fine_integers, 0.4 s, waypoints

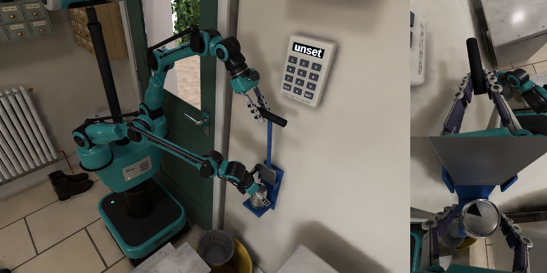R 752 276 825, 15 55 -82, 97 -26 0, 92. L 720 249 1241, 57 17 -80, 0 -98 -21, 24. Camera 1152 -401 1711, -60 53 -60, 66 75 0
75234,27594,82484,-21329,-16434,-6771,9210,72035,24917,124074,-28009,955,-8783,2436

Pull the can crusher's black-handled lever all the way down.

75113,26816,83081,-21330,-16434,-6769,9209,72099,24966,124081,-28008,956,-8785,1851
